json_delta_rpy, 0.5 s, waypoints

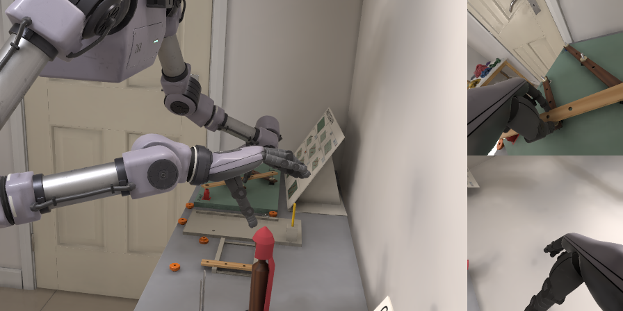R 351 -149 346, 70 8 -71, 60 48 64, 96, tips 15 -12 123, 26 105 124, 5 106 125, -16 106 122, -40 102 103. L 228 666 66, 0 0 -100, 84 -54 0, 7, tips 15 -31 124, 22 -61 125, 5 -45 62, -12 -43 55, -28 -41 51. Base. Camera 354 -989 690, -9 95 -31, 99 11 6

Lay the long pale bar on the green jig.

{"right": {"position": {"x": 0.1, "y": -0.1, "z": 0.0}, "index": {"index_x": 0.0, "index_y": -0.1, "index_z": 0.0}, "middle": {"middle_x": 0.0, "middle_y": -0.1, "middle_z": 0.0}, "ring": {"ring_x": 0.0, "ring_y": -0.1, "ring_z": 0.0}}, "left": {"position": {"x": 0.3, "y": -0.5, "z": -16.2}, "rotation": {"roll": 0.1, "pitch": 0.0, "yaw": 0.0}, "grip": 0.00, "thumb": {"thumb_x": 4.5, "thumb_y": -20.3, "thumb_z": -7.2}, "index": {"index_x": -2.0, "index_y": 18.5, "index_z": -7.7}, "middle": {"middle_x": 0.0, "middle_y": 0.0, "middle_z": -0.1}, "ring": {"ring_x": 0.1, "ring_y": 0.0, "ring_z": -0.1}, "little": {"little_x": 0.3, "little_y": 0.4, "little_z": 0.0}}}
